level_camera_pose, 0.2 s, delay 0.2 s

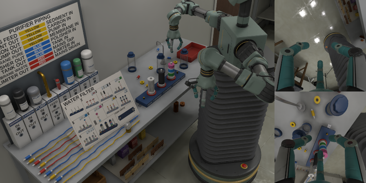R 193 1010 1810, 0 100 0, 64 0 -77, 54, tips 0 -35 147, 30 17 146, -30 17 146. L 268 895 1088, -1 100 0, -70 -1 72, 69, tips 0 43 147, 37 -21 147, -37 -21 147. Base. Camera 2017, -4 60 80, 100 6 0
R548753703500600500564500423054t500500500i500500500m500500500 L567724522499600500430499572069t500500500i500500500m500500500 B500500500

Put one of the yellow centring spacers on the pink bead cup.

R554763728500600500560500420054t500501500i499500500 L567724522499600500430499572070
